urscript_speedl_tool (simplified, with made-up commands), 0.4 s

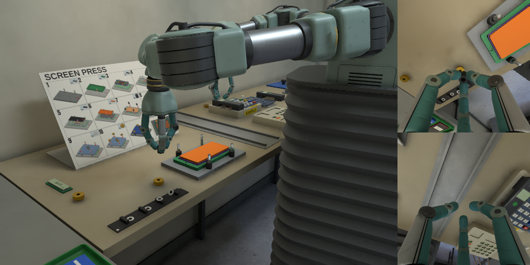R 85 309 1304, 0 100 0, 67 0 74, 25, tips 0 -20 147, 18 10 147, -18 10 146. L -99 327 813, 0 100 0, 74 0 67, 13, tips 0 14 147, 13 -7 147, -13 -7 147. Base. Camera 1229, 0 34 94, 100 0 0

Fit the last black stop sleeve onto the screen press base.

right: speedl(in_tool([0.000, 0.001, 0.000, 0.00, 0.00, 0.00]), a=5)
right: rq_move(210)
right: set_thumb([0.000, 0.000, 0.000])
right: set_index([0.000, 0.000, 0.000])
right: set_middle([0.000, 0.000, 0.000])
left: speedl(in_tool([0.082, 0.217, -0.001, 0.01, 0.00, 0.27]), a=5)
left: rq_move(255)
left: set_thumb([0.000, 0.000, 0.000])
left: set_index([0.000, 0.000, 0.000])
left: set_middle([0.000, 0.000, 0.000])
set_base([0.000, 0.000, 0.000])
